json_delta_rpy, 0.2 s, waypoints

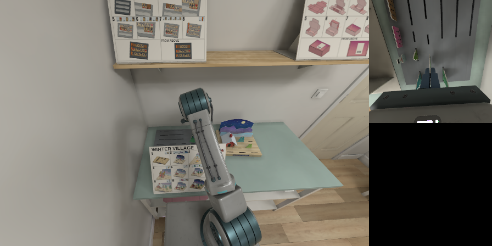R 613 43 109, 0 1 -100, 100 -1 0, 2. Base. Head -3 43. Camera 6 146 810, 73 -4 -68, -5 -100 0

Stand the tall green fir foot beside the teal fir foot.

{"arm": {"position": {"x": 7.3, "y": -28.5, "z": 36.5}, "rotation": {"roll": 0.0, "pitch": 0.0, "yaw": -0.1}, "grip": 0.00}, "base": {"forward": -0.1, "left": 0.0, "turn_left": 0.0}}
